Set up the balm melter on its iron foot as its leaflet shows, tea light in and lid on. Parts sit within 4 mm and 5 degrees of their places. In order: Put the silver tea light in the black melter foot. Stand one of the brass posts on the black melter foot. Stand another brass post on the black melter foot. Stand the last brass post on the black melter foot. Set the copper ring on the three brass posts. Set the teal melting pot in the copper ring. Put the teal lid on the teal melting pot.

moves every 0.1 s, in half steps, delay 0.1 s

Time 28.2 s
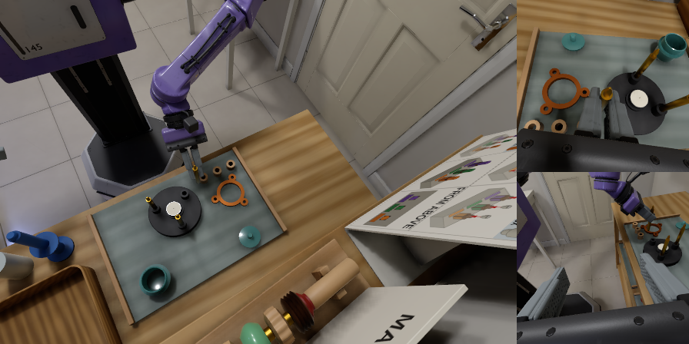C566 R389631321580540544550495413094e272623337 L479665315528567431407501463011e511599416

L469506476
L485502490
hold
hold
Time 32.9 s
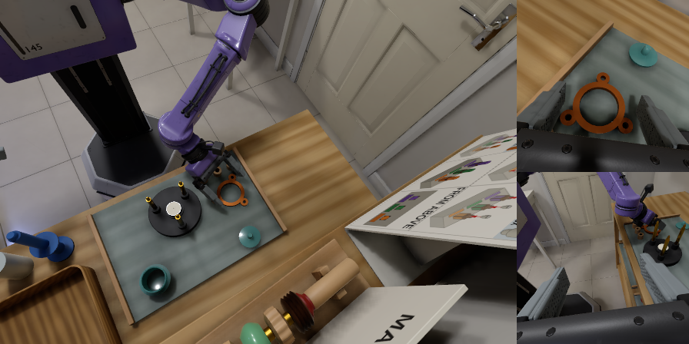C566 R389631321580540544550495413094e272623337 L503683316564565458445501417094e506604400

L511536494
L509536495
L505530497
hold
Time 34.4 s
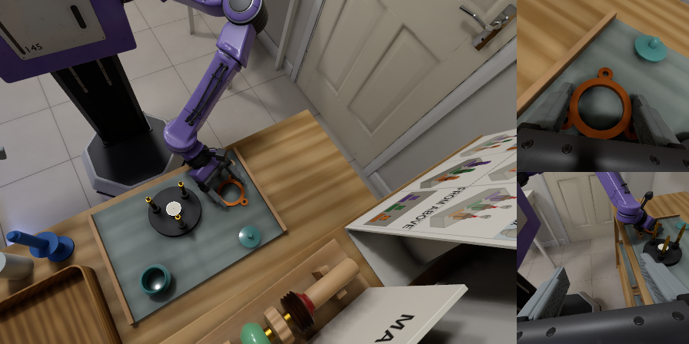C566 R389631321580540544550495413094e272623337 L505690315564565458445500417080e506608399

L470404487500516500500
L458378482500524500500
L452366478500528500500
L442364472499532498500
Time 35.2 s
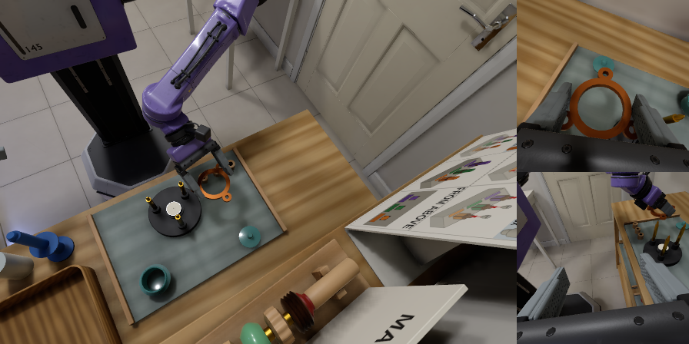C566 R389631321580540544550495414094e272623337 L494660310554565446429500430080e506594405

L373492446500530500500
L395506457500524500500
L422510469500518500500
L454506482
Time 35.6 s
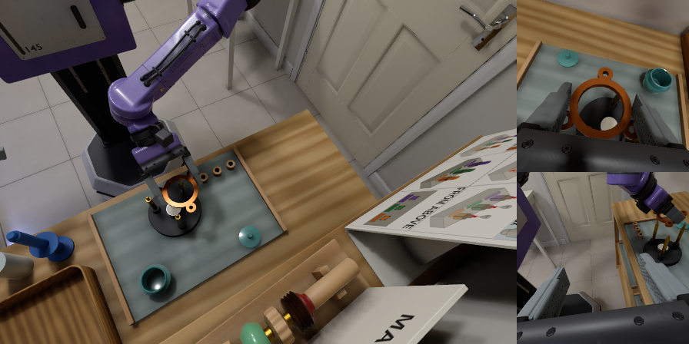C566 R389631321580540544550495413094e272623337 L473655301543565437417500444080e500592396

L477504492
hold
hold
hold
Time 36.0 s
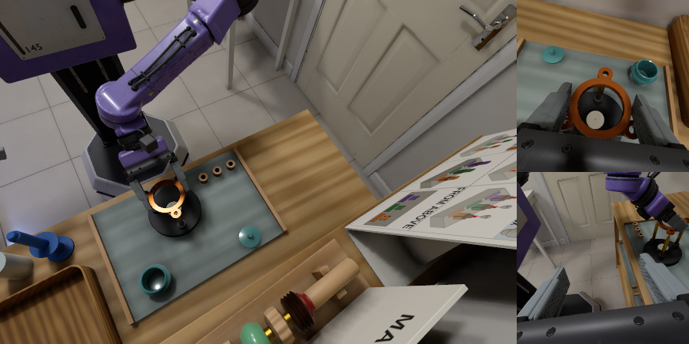C566 R389631321580540544550495413094e272623337 L467656299540565435415500448080e498592393

L499506503
L499514503
L501522502
L500526500
L500528500
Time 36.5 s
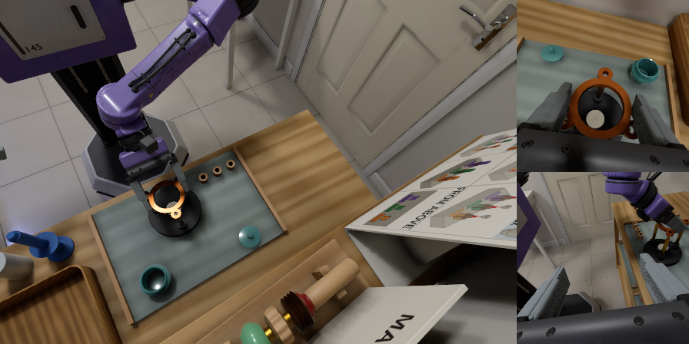C566 R389631321580540544550495413094e272623337 L467658299540565435415500448080e498593392

L498526501
hold
L500508500
hold
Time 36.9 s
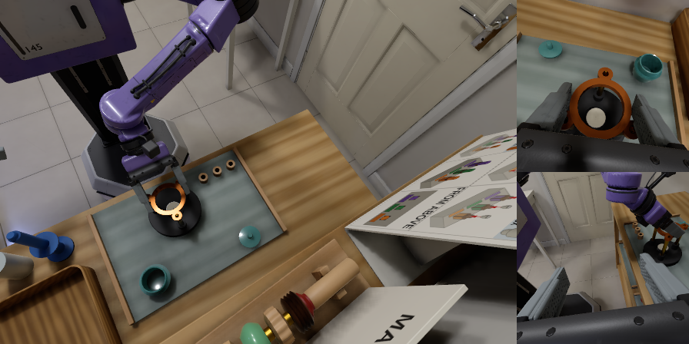C566 R389631321580540544550495413094e272623337 L467662299540565435415500448080e498595391

hold
L501502502500502500510
hold
hold
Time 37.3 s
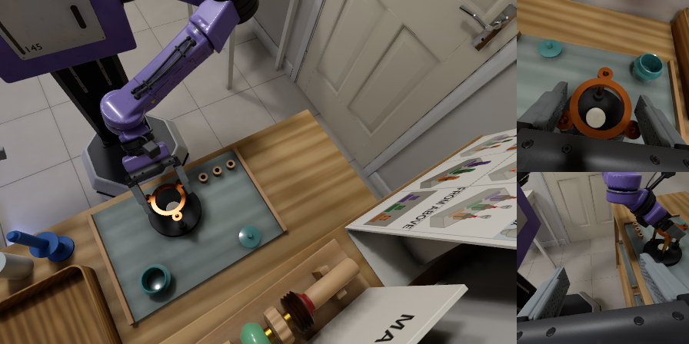C566 R389631321580540544550495413094e272623337 L467662299540565435415500448090e498595391

L500500500500500500500
L500498500
L500488500
L498476496
L497464477500502500500
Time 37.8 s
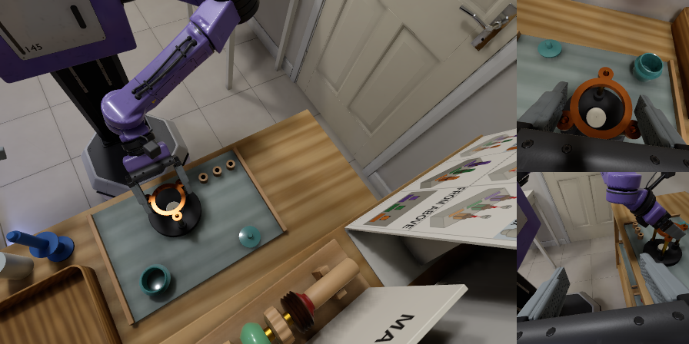C566 R389631321580540544550495413094e272623337 L467662299540565435415500448090e499595391

L492458452501504502495
L489466417503506501500
L485480392503508501500
L482496375503510501500
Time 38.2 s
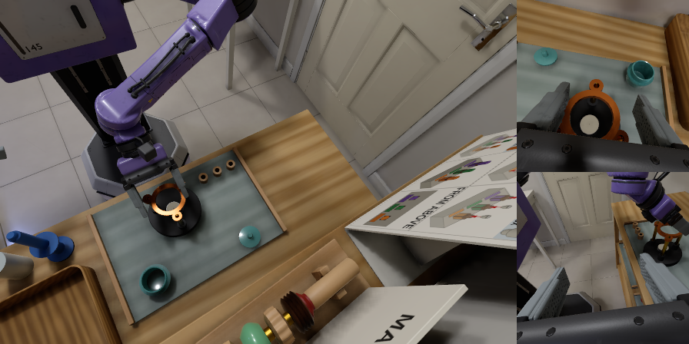C566 R389631321580540544550495413094e272623337 L466657293538565435414500449085e497594390

L481512369503510501500
L483532373504510503500
L483554380502510504500
L485572397502510504500
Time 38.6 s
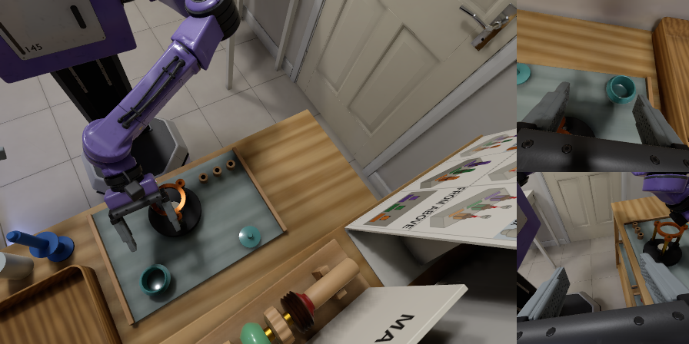C566 R389631321580540544550495413094e272623337 L464657274535567434412501453085e488599378

L486580416501510502500
L490572439
L492554461500506500500
L496534480
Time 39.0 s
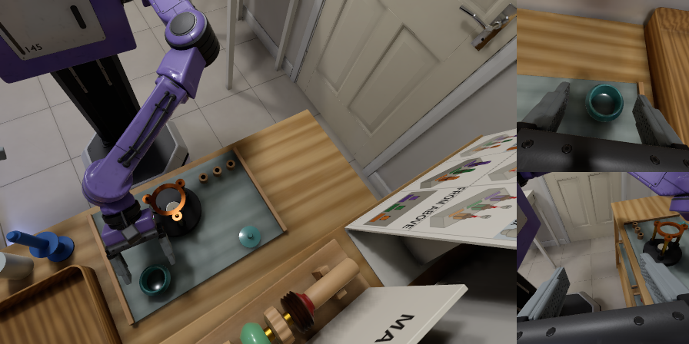C566 R389631321580540544550495413094e272623337 L462667260531568434410500457085e478609370

hold
hold
hold
hold
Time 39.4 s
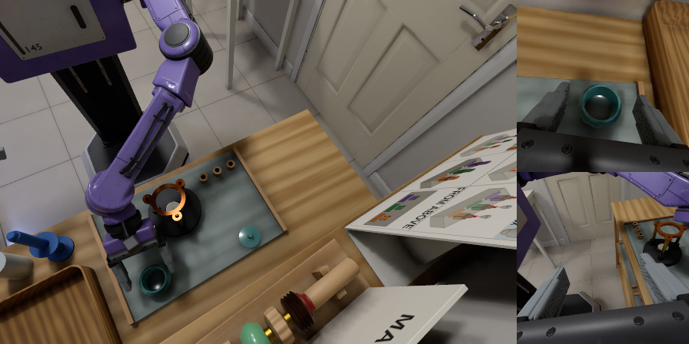C566 R389631321580540544550495413094e272623337 L461672257530568434409500459085e475613368

hold
L502506495
L503514489
L506526485
L506534485500500500483
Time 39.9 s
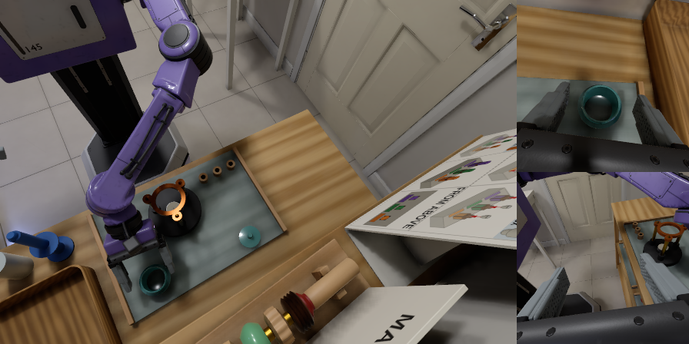C566 R389631321580540544550495413094e272623337 L461673256530568433409500459085e475614368

L503534489
L502530495
L502518499
hold
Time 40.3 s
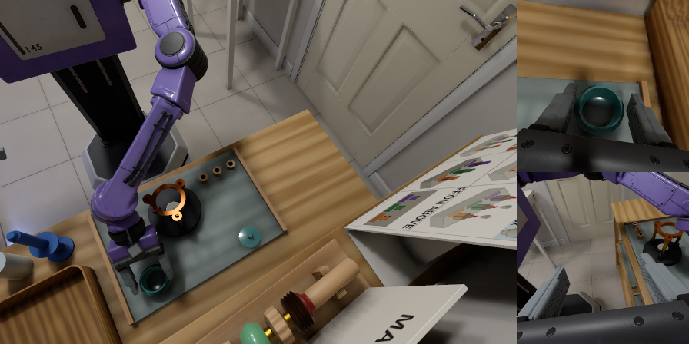C566 R389631321580540544550495413094e272623337 L461678254530568434409500459068e472617366

hold
L500500500498500501481
hold
hold
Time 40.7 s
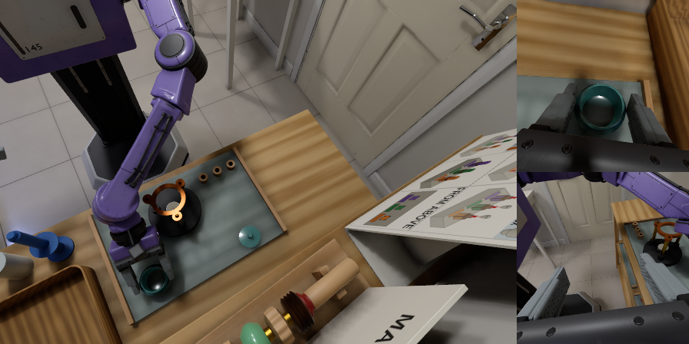C566 R389631321580540544550495413094e272623337 L462680254530568433409500459057e472618366

hold
L500500500500500500491
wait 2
L501486502
L500466504
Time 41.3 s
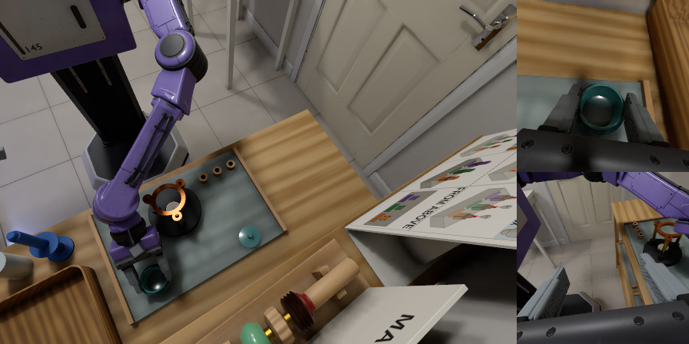C566 R389631321580540544550495413094e272623337 L462680254530568433409500459057e473618367

L503432519500504500500
L503404535500506500500
L505380552500508500500
L505368563500508500500
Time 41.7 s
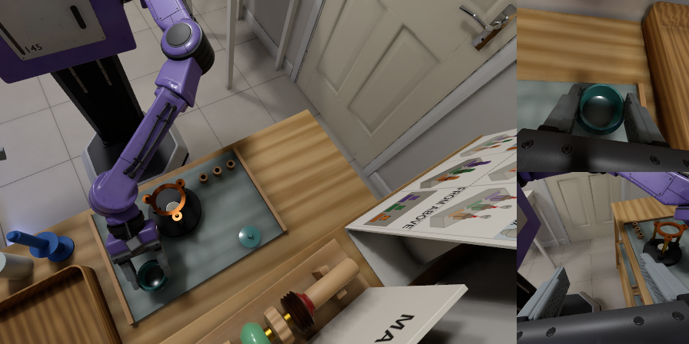C566 R389631321580540544550495413094e272623337 L462670257529568432408500461057e476613368

L507372580500510500500
L509384597502510499500
L512416619502510499500
L513446634502510499500
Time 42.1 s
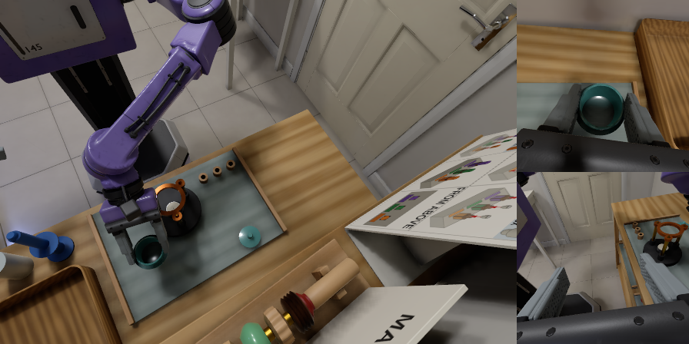C566 R389631321580540544550495413094e272623337 L463651269525568431406500465057e487600378

L515478642500510500500e581478611
L516498639501508502500
L513508616501508502500
L508508587
